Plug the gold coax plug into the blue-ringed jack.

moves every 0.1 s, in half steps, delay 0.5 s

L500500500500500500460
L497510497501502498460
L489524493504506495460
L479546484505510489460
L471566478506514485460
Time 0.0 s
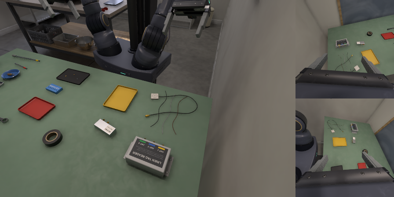C545 R419558417551568448458467415110e400515525 L526558378465564431420518557110e540529495

L466576474509518482461
L466580474509520482500
L464582472509520482500
L464586472510520480500e508470419
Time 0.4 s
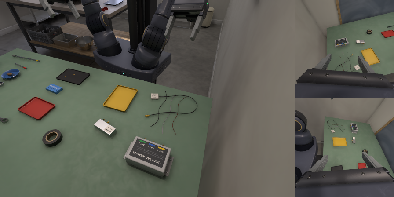C545 R419558417551568448458467415110e400515525 L525562376465566433422519560079e541529494

L466584472510518480500
L466584472510520480500
L466584472509520482500
L469586471509520482500
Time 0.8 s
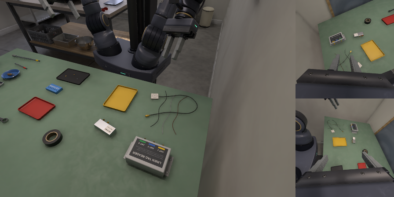C545 R419558417551568448458467415110e400515525 L516581370466575444436525573032e542521479

L471582471507518481500
L472578472507518481500
L477568477506514485500
L486552484505512489500
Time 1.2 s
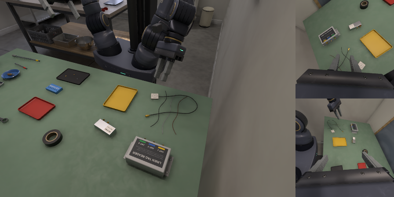C545 R419558417551568448458467415110e400515525 L509600363470584455451527583032e541515458

L494528492504506493500
L499510498501502496500
L498500499
hold
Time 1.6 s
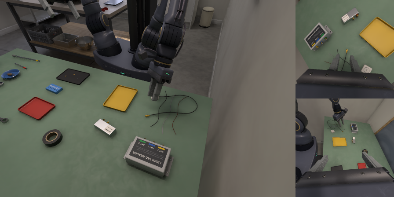C545 R419558417551568448458467415110e400515525 L504615358476590463465528590032e536513441

hold
hold
hold
L501498502
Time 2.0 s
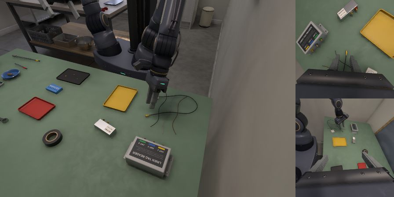C545 R419558417551568448458467415110e400515525 L502621356478591466470527591032e532513430

hold
L501498504
hold
L501498502
hold
L500500500502500501500
L499506498507500498500
L497512497513502491500
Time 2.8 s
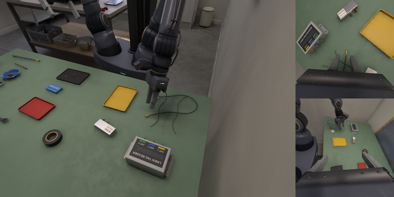C545 R419558417551568448458467415110e400515525 L502621356478591466470527591032e532513431

L495520495520502487500
L495524495525500486500
L497528495527500485500
L497530495527502485500
L497530495525502486500
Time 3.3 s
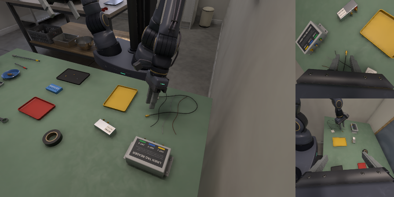C545 R419558417551568448458467415110e400515525 L502621356479592468470525592032e531514429

L498528499520502489500
L499522502510500492500
L501516502
L499508502500500500500
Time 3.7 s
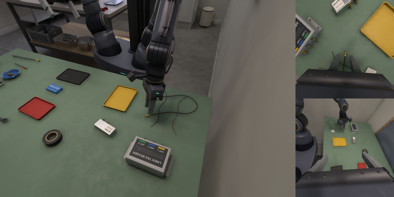C545 R419558417551568448458467415110e400515525 L501627354489598485473512596032e526516418

L499504502
L500500500
hold
hold
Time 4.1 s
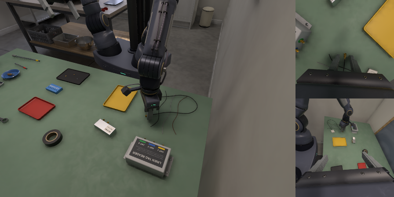C545 R419558417551568448458467415110e400515525 L501633353497600499474500597032e519520407

L499498502500500500468
hold
L501500502
hold
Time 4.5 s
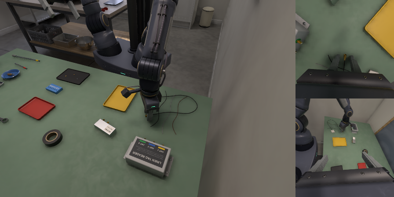C545 R419558417551568448458467415110e400515525 L501634353497600500475500597032e519520407

hold
hold
hold
hold
hold
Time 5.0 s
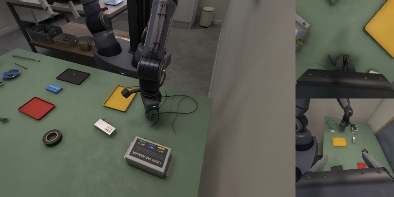C545 R419558417551568448458467415110e400515525 L501634353497600500475500597008e519520407

hold
L500488500500496500500
L502476499500490500500
L506472493500482500500
L508474488500476500500
L512478478500470500500
L516482473500466500500
L517486469500466500500
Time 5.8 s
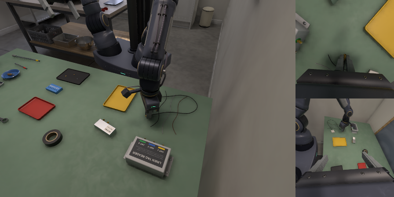C545 R419558417551568448458467415110e400515525 L501634353497600500473500596008e519520407

L517492467499466498500
L518496465499464498500
L514498464500464500500
L514502464500466500500
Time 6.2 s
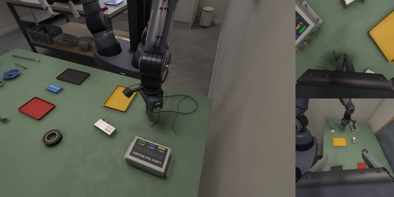C545 R419558417551568448458467415110e400515525 L502628350497600499457500590008e519519409

L512504464498466499500
L510504463498464499500
L508506465500466500500
L505506468500470500500
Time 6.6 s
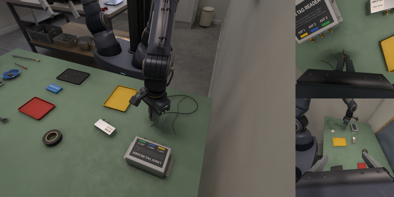C545 R419558417551568448458467415110e400515525 L506626342499600499432500573008e516521404

L502506471500474500500
L497504474500482500500
L494504478498490499500
L495502482498496499500
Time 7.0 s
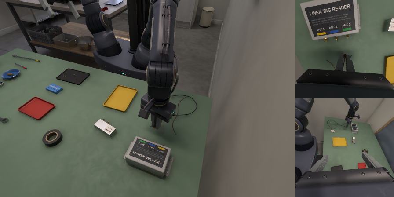C545 R419558417551568448458467415110e400515525 L508628333499600498415500553008e513525398

L497500489
L498498493
L499498498
L498498499
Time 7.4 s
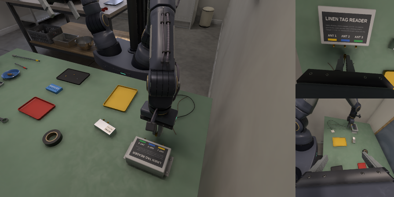C545 R419558417551568448458467415110e400515525 L508629327499600499408500539008e510529394

hold
L500498500
hold
hold
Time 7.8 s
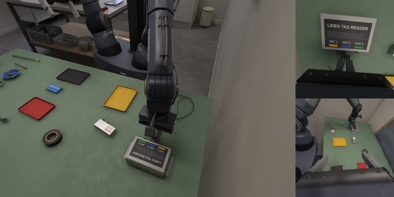C545 R419558417551568448458467415110e400515525 L508630324499600498407500538008e509530392

hold
L500498500502498501500
L498500499
L499500498
L499498498
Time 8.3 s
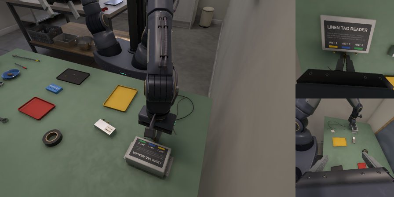C545 R419558417551568448458467415110e400515525 L507629324499600498407500538008e509530392

L499498498
L499498498
L497498497
L497500495
L496498493
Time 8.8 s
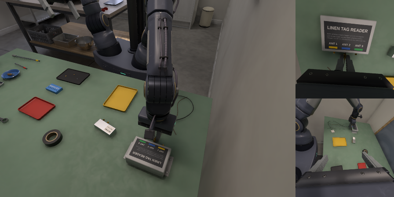C545 R419558417551568448458467415110e400515525 L507630323499600499407500537008e509531391

L496498493
L494498490
L493498488
L492496485
